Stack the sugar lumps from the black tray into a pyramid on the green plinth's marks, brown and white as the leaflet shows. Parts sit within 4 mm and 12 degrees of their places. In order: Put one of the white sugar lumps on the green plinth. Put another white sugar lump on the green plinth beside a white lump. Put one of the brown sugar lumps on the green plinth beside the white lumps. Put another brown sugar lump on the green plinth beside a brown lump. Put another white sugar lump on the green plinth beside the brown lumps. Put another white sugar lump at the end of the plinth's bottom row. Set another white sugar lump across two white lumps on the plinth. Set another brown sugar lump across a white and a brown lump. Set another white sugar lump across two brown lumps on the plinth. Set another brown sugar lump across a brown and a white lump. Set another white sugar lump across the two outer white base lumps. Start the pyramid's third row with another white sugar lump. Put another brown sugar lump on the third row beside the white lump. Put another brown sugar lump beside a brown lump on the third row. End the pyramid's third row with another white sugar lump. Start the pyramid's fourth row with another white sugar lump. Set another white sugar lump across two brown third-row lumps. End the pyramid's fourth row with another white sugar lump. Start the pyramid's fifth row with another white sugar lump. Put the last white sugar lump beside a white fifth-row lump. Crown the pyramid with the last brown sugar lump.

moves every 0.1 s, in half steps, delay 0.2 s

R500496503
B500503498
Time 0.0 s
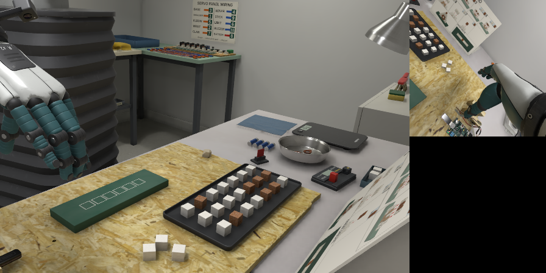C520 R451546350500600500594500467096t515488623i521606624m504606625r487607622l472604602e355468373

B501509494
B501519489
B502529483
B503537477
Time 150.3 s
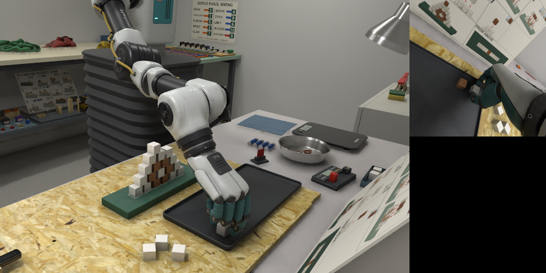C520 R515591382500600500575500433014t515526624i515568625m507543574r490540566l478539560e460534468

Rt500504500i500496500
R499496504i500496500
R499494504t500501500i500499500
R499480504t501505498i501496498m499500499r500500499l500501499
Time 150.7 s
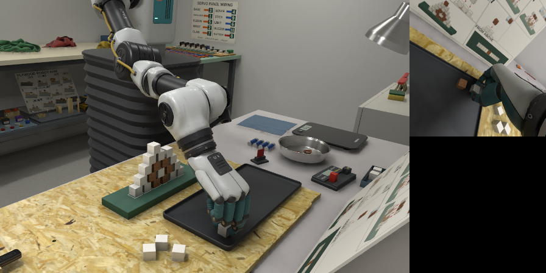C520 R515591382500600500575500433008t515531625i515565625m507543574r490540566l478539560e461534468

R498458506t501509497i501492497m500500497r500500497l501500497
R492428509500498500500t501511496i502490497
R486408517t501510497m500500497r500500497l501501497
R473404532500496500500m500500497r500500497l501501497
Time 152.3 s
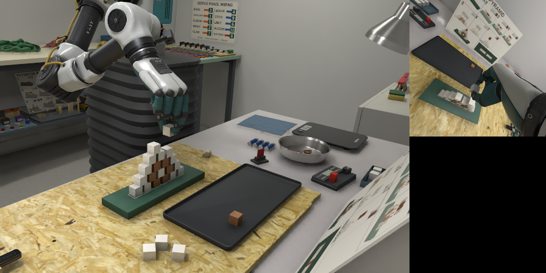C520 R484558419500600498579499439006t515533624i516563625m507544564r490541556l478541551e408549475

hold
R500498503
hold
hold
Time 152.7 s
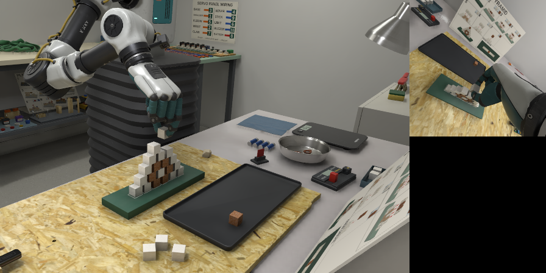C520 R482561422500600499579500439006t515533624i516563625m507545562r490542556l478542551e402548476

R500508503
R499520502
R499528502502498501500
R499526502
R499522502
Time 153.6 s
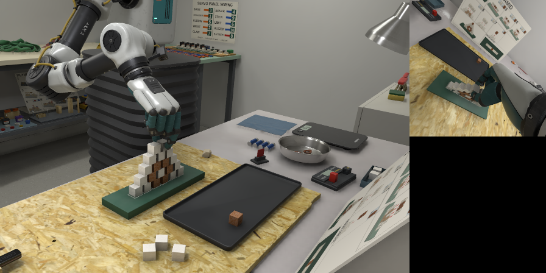C520 R482568422499600500580501440006t515533624i516563625m507545562r490542556l478542551e402550479

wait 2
Rt501505499i500495499
R500498503t499500500i500499500
Rt500498500i500502500
Rt500497500i500503500
R502496501
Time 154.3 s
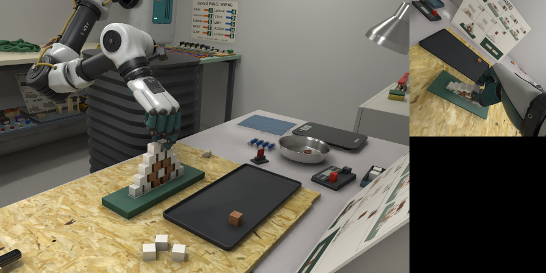C520 R482568422500600500580500440007t515533624i515563625m507545562r490542556l478542551e402550479

R502490501
R502476501t500497500m500499504r500500503l500499503
R504464498t500497500m500498507r500499503
R525458482i500501500m500498508r500498507l501498506
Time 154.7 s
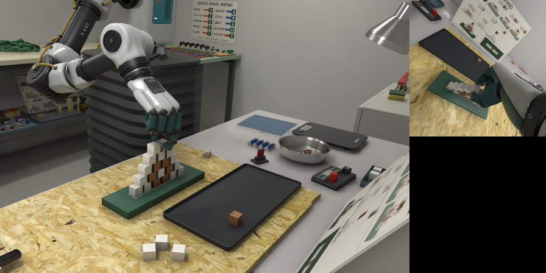C520 R482568422499600500580501440011t515530624i516566625m507545562r490542556l478542551e402550479

R549464462t500498500m500500506l501499503
R573484446501498498500m500500505
R582506438500496500500m500500502r500500502l500500502
R586522436m499500502r500500502
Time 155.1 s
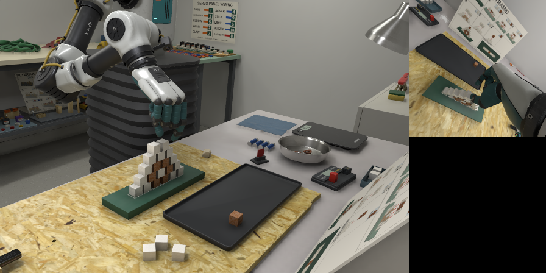C520 R486561418500600500580500440013t515527624i516567625m507543570r490540562l478540556e412551476

R583526436498496499500m499501502r500500502
R583532436r500500502l500500502
R579538438497498500500i499500500
R571550445497498500500
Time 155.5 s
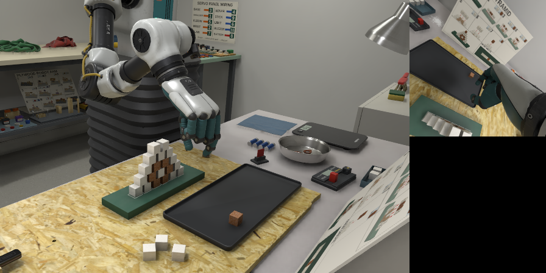C520 R503565405500600502581501442014t515526624i516568625m506543573r490540565l478540558e439550474

R559556453496498499500
R541560466496498499500
R524554481
R511544493
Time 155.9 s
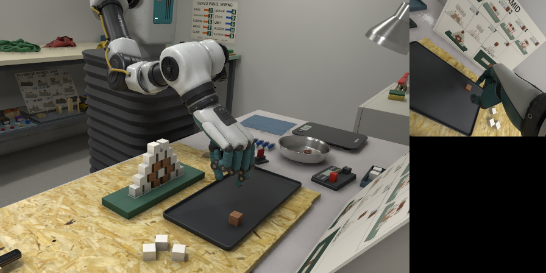C520 R518575393500600502583501444015t515526624i515568625m506544574r490540566l478540559e456541472

R501530498
R499514502
hold
hold
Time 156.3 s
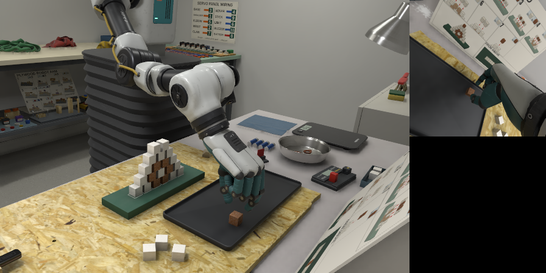C520 R521584391500600501583500444015t515526624i515568625m506544574r490540566l478540559e461538471

R497496503500500500500
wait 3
R500510503
R500522503500498500500
R500526503
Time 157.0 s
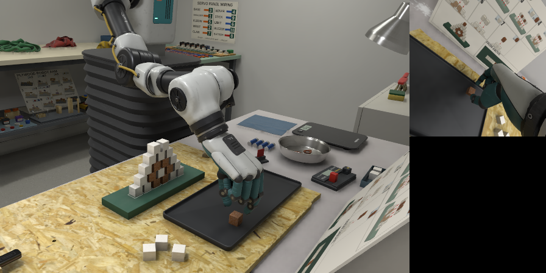C520 R521585391500600501583500444015t515526624i515568625m506544574r490540566l478540559e460538471

R500518503
R499510504497500500500
hold
hold
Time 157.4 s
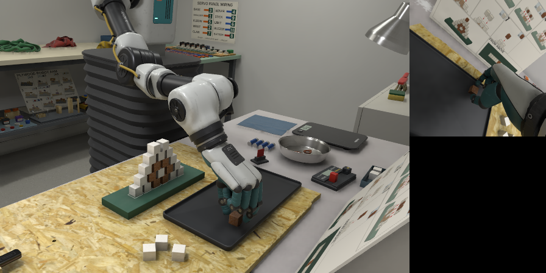C520 R521590390500600501583500445015t515526624i515568625m506544574r490540566l478540559e461538471

hold
hold
R500498503t500504500i500496500
hold
Ri500496500
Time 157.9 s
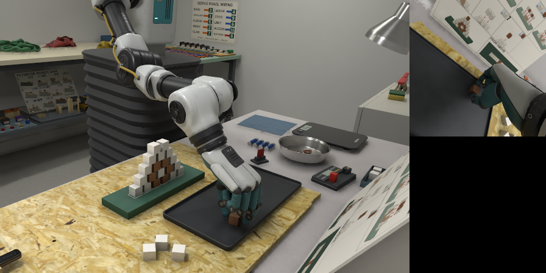C520 R521591390500600500583500445015t515526624i515568625m506544574r490540566l478540559e461538472

R500496503t500503500i500496500
Rt500503500i500496500
R500494503t500501500i500498500
R500480503t500503499i500496499m500500499l501500500
R497464503t501507498i501492497m500500497r500500497l501500498
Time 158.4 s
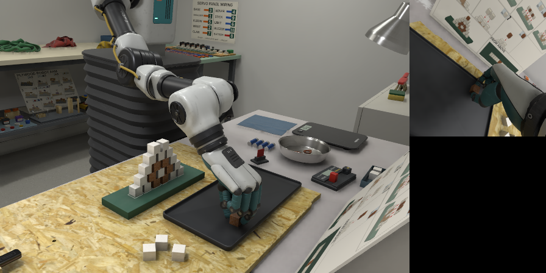C520 R521591390500600500583500445008t515531624i515563626m506544574r490540566l478540559e461538472

R495438503t501510497i502490496
R491416508500502500500m500500497l501500497
R483400514t501511497m500500497r500500497
R470398524500504500500i501491498m500500497l501500498
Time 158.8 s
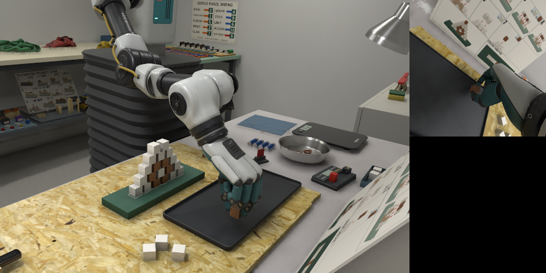C520 R521585391500600500583500445007t515531624i516561625m506544572r490540564l479540558e460539472

R452410536m500500497r500500497l500500498
R438422545503504500500m500500497r500500497l500500498
R426438553
R419450558503504500500i501490497m500500497r500501497l500501498
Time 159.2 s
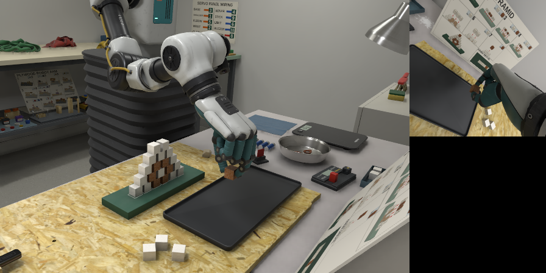C520 R516566395500600499582499443006t515532624i516562625m506544569r490540561l479540555e454542472

R414464561
R412470563502504501500m500500497l500501498
R415476562
R421482559502502501500m500501498r500501499l500501499
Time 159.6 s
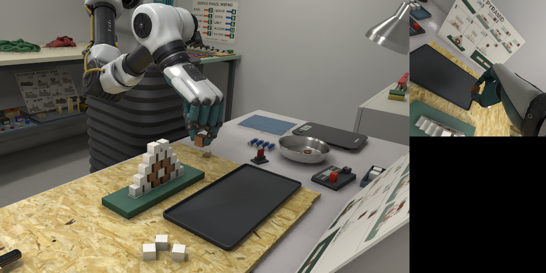C520 R500556405501600499581499441006t515532624i515562625m506544566r490540558l478541553e436548472

R433492551
R450502539
R471512526503500500500r500501499
R487516513
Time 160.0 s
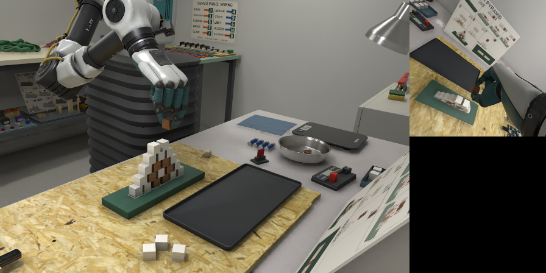C520 R484553416500600499580499439007t515532624i515562625m506545563r490541557l478542551e408545471

R498512506
hold
hold
hold
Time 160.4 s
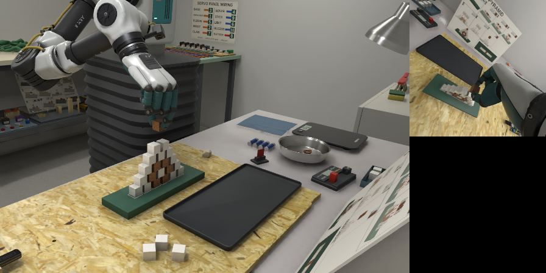C520 R480556419500600500580500440007t515532624i515562625m506545563r490542556l478542551e398541471

hold
R500506503
R500518503
R500526503
R500524503
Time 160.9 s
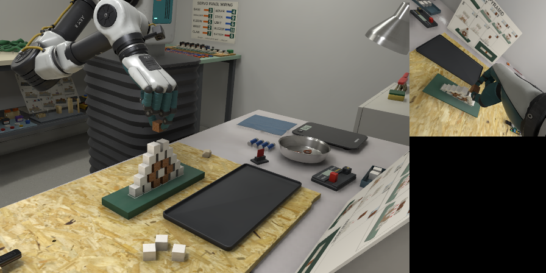C520 R480557419500600500580500439007t515532624i515562625m506545563r490542556l478542551e398541472

R500518503
R500514503
R502506501500502500500
hold
